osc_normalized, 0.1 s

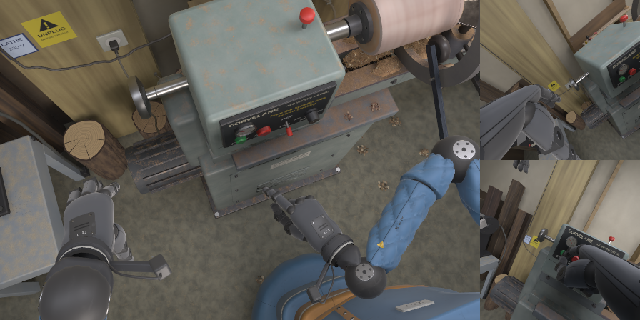R 389 120 323, 41 29 -86, 89 7 45, 0, tips 35 77 95, 30 110 120, 6 40 65, -13 37 60. L 443 402 553, 0 0 -100, -100 0 0, 96, tips 17 13 122, 29 -106 123, 6 -107 125, -18 -107 121. Camera 303 246 1215, 25 -9 -96, -35 -94 0

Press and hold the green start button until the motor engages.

done
